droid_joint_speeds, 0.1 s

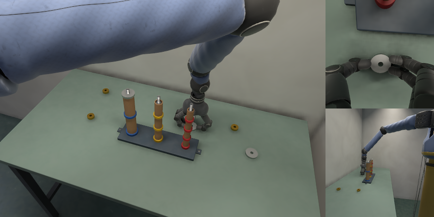R joints 81 110 -134 84 -37 8 37, 105 -968 2, 1 1 -100, 87 49 2, 41, tips 0 -32 158, 15 31 159, -15 32 159. Torso joints 826. Base. Camera -330 -358 859, 51 -49 -71, -68 -74 2

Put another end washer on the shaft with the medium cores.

[-0.18, 0.17, 0.43, 0.17, -0.26, -0.06, -0.08, 0.83, 0.000, 0.000, 0.000, 0.000, 0.000, 0.000, 0.000, 0.000, 0.000, -0.008, 0.000, 0.000, 0.00]
